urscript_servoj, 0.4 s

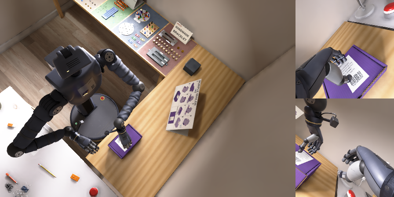R joints 2 74 -68 136 -71 -64 111, 383 -233 194, 74 7 -66, 65 15 75, 30, tips 15 24 124, 21 69 125, 4 69 125, -13 70 121, -27 72 109. L joints 49 14 -78 97 21 -74 60, 492 -72 112, -2 -4 -100, -94 35 0, 47, tips 15 -16 124, 21 -78 125, 4 -78 126, -12 -79 122, -27 -81 109. Torso joints 760. Base. Camera 659 -224 1683, -15 33 -93, 76 65 10
servoj([0.0339, 1.2884, -1.1865, 2.3687, -1.2463, -1.1214, 1.9376]) # right
rq_move(175) # right
set_thumb([0.015, 0.024, 0.124]) # right
set_index([0.021, 0.069, 0.125]) # right
set_middle([0.004, 0.069, 0.125]) # right
set_ring([-0.013, 0.070, 0.121]) # right
set_little([-0.027, 0.072, 0.109]) # right
servoj([0.8576, 0.2422, -1.3540, 1.7003, 0.3605, -1.2839, 1.0552]) # left
rq_move(130) # left
set_thumb([0.015, -0.016, 0.124]) # left
set_index([0.021, -0.078, 0.125]) # left
set_middle([0.004, -0.078, 0.126]) # left
set_ring([-0.012, -0.079, 0.122]) # left
set_little([-0.027, -0.081, 0.109]) # left
set_torso([0.760])
set_base([0.000, 0.000, 0.0000])

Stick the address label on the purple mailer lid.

servoj([0.0337, 1.2880, -1.1866, 2.3681, -1.2472, -1.1216, 1.9379]) # right
set_little([-0.028, 0.072, 0.110]) # right
servoj([0.8384, 0.2017, -1.3544, 1.6896, 0.2861, -1.3754, 1.1442]) # left
rq_move(92) # left
set_thumb([0.015, -0.007, 0.124]) # left
set_index([0.021, -0.086, 0.125]) # left
set_middle([0.004, -0.086, 0.126]) # left
set_ring([-0.012, -0.086, 0.122]) # left
set_little([-0.027, -0.086, 0.109]) # left
set_base([0.000, 0.000, -0.0005])
